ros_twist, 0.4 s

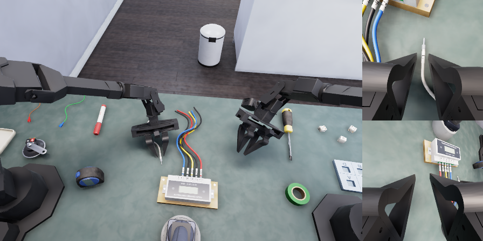R 235 -159 97, -55 42 -72, 0 87 50, 24. L 243 95 12, -54 -20 -82, -29 96 -4, 19. Camera -69 -4 627, 59 6 -80, 10 -99 1

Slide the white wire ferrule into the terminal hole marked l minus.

right_twist: {linear: {x: 0.000, y: 0.000, z: 0.000}, angular: {x: 0.00, y: 0.00, z: 0.00}}
right_gripper: {position: 0.024}
left_twist: {linear: {x: 0.000, y: 0.002, z: -0.001}, angular: {x: 0.01, y: 0.01, z: 0.00}}
left_gripper: {position: 0.000}
